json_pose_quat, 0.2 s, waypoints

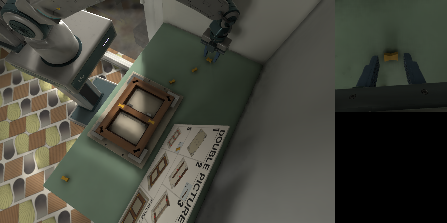R 619 274 871, 0 0 -100, 98 -21 0, 40. Base. Camera 639 -255 1522, -14 30 -94, 92 40 -1
{"arm": {"position": [0.619, 0.274, 0.871], "rotation": [0.001, 0.779, 0.628, 0.000], "gripper": 0.040}, "base": [0.000, 0.000, 0.000]}

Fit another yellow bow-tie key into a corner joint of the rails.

{"arm": {"position": [0.619, 0.275, 0.861], "rotation": [0.001, 0.778, 0.628, 0.001]}}
